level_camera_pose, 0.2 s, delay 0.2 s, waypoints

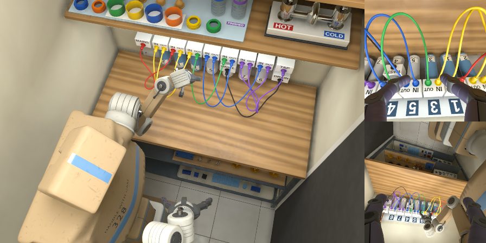R -50 1085 240, 2 87 48, -100 0 3, 126, tips 0 -74 146, 0 74 147. L -42 1353 881, 14 81 57, -97 -1 26, 49, tips 0 33 146, 0 -33 146. Base. Camera 1622, -5 90 43, 100 6 0
R488771310502587548400500503126t500500500i500500500 L489838470514581557403499526049t500500500i500500500 B500500500

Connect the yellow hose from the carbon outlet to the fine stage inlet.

R487771310502587549400500503126 L492836454517577562404500527050i500499500
